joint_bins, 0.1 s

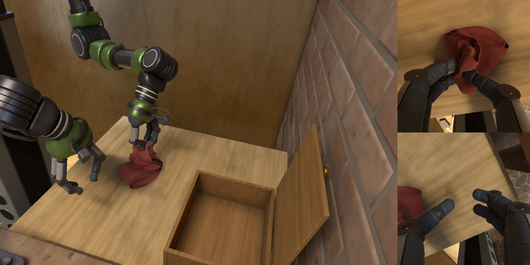R joints 18 -14 122 41 -93 104, 406 -247 926, 11 0 -99, -45 -89 -5, 24, tips 0 -21 145, 12 20 147, -12 20 146. L joints -26 9 92 39 -93 104, 456 -41 894, 0 0 -100, -30 -95 0, 0, tips 0 5 143, 12 -10 146, -12 -10 146. Torso joints 709. Base. Camera 744 -613 1387, -18 80 -57, 96 27 7

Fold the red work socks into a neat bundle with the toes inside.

128 128 128 128 128 128 49 128 128 128 128 128 128 128 128 128 124 130 120 128 130 121 0 128 128 128 128 128 128 128 128 128 128 128 128 128
